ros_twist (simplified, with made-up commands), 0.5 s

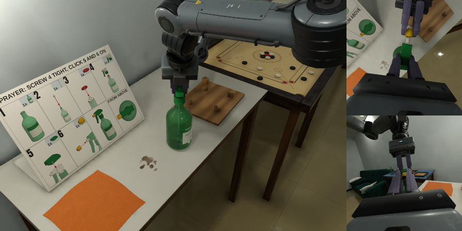R 461 -25 233, 22 93 28, 97 -23 0, 16. L 479 49 231, -9 -37 -93, -97 23 0, 23. Base. Camera 643 749 705, -16 -76 -63, -98 20 0

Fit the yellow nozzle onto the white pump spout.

right_twist: {linear: {x: 0.008, y: 0.031, z: 0.001}, angular: {x: 0.00, y: 0.00, z: 0.00}}
right_gripper: {position: 0.000}
left_twist: {linear: {x: -0.003, y: -0.010, z: -0.001}, angular: {x: 0.00, y: 0.00, z: 0.00}}
left_gripper: {position: 0.000}
cmd_vel: {linear: {x: 0.000, y: 0.000}, angular: {z: 0.000}}
